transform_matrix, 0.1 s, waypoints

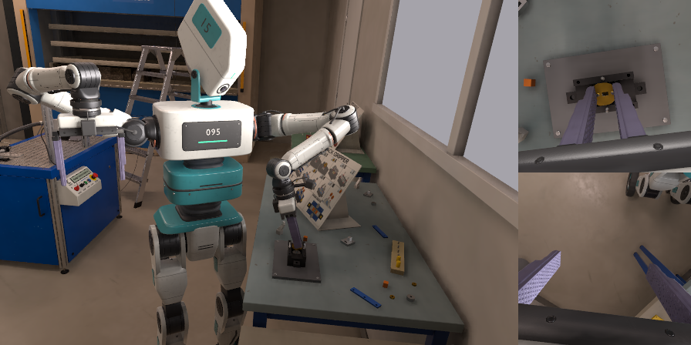R 284 -370 325, 0 0 -100, 0 100 0, 128. L 387 215 75, 15 27 -95, 87 -49 0, 25. Base. Camera 1264 -372 678, -85 42 -33, 42 90 6
right matrix: -1.000 -0.001 0.001 0.284 -0.001 1.000 0.000 -0.370 -0.001 0.000 -1.000 0.325; gripper: 0.128
left matrix: 0.470 0.870 0.151 0.387 0.826 -0.494 0.272 0.215 0.311 -0.003 -0.950 0.075; gripper: 0.025
base: 0.000 0.000 0.000

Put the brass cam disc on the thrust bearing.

left matrix: 0.471 0.869 0.151 0.386 0.826 -0.494 0.272 0.213 0.311 -0.004 -0.950 0.071; gripper: 0.000
